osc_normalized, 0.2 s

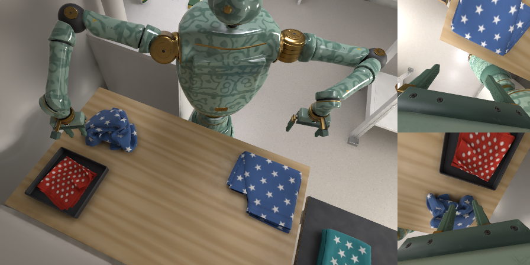R 273 -605 194, 0 -1 -100, 6 -100 1, 39. L 319 311 227, -1 0 -100, -26 -96 0, 108. Base. Camera 805 -198 1090, -50 8 -86, 7 100 5

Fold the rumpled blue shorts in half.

[0.020, 0.054, -0.056, 0.005, 0.057, 0.208, 0.32, 0.000, 0.000, 0.000, 0.000, 0.000, 0.000, -0.96, 0.000, 0.000, 0.000]
